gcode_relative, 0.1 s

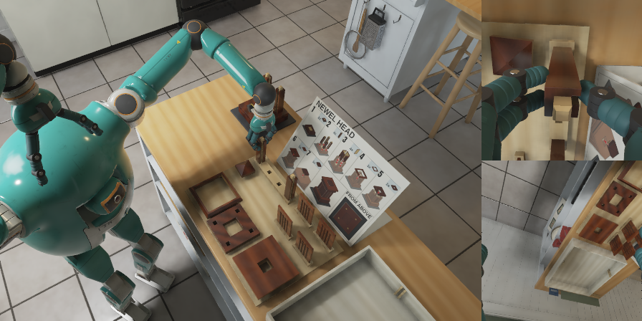R 209 -54 566, 26 0 -96, 0 100 0, 126, tips 0 -75 146, 12 74 147, -12 74 147. L 390 489 128, 0 -1 -100, 49 87 0, 22, tips 0 20 145, 12 -19 147, -12 -19 146. Base. Camera 763 -301 1194, -30 52 -80, 87 50 0

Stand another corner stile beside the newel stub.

T2 G91 G1 X0.0 Y0.0 Z1.0 A0.0 B0.0 C0.0 S4.1
T2 M100 (thumb) 0.0 -3.1 -2.4
T2 M100 (index) 0.0 2.5 -1.4
T2 M100 (middle) 0.0 2.6 -1.7
